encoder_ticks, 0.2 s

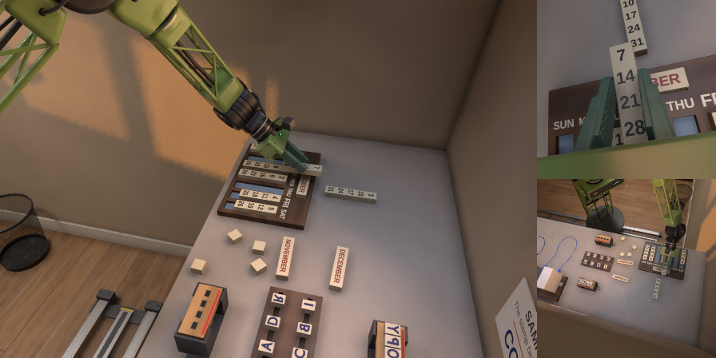R joints -8 51 95 -90 39 -47, 1038 -16 67, 51 -56 -65, -74 -67 -1, 25. Torso joints 604. Base. Camera 490 -624 702, 44 63 -64, 82 -57 0
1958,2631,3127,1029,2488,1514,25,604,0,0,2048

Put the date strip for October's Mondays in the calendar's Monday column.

1920,2632,3125,1067,2514,1509,14,604,0,0,2048
